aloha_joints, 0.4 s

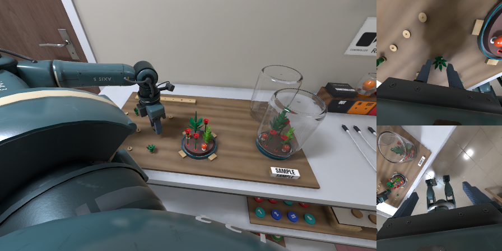R joints 154 13 -126 72 -28 100 -136, 408 -85 1274, 0 0 -100, 0 -100 0, 110. L joints 87 101 -99 120 -96 78 8, 294 457 870, 1 -1 -100, -20 -98 0, 39. Torso joints 364. Base. Head 47 44. Camera 85 60 1296, 49 52 -70, 73 -69 0
[1.513, 1.768, -1.735, 2.095, -1.669, 1.366, 0.138, 0.35, 2.694, 0.224, -2.193, 1.264, -0.496, 1.753, -2.367, 1.00, 0.364, 0.000, 0.000, 0.000, 0.816, 0.770]

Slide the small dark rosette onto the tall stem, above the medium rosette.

[1.520, 1.773, -1.717, 2.100, -1.658, 1.389, 0.136, 0.32, 2.695, 0.224, -2.193, 1.264, -0.496, 1.753, -2.367, 1.00, 0.364, 0.000, 0.000, 0.000, 0.816, 0.770]
